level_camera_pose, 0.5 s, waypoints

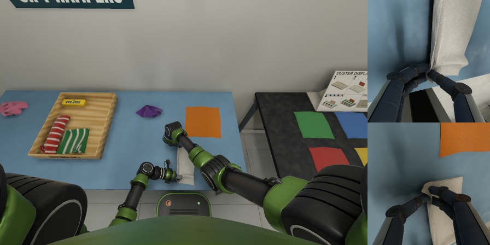R -36 965 375, 37 93 0, 93 -37 -2, 0, tips 0 -6 143, 12 8 145, -12 8 145. L -41 966 162, 38 93 -1, 93 -38 -2, 0, tips 0 6 143, 12 -8 145, -12 -8 145. Base. Head 0 60. Camera 989, 0 87 49, 100 0 0
R491741344537593500593463498000t500500500i500500500m500500500 L490742291538593499593462498000t500500500i500500500m500500500 B500500500 E500500

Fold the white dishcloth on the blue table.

R490741344534594499594466498002t500495502i500503501m500504501 L489741290534594499594466498010t500509502i500493501m500494501
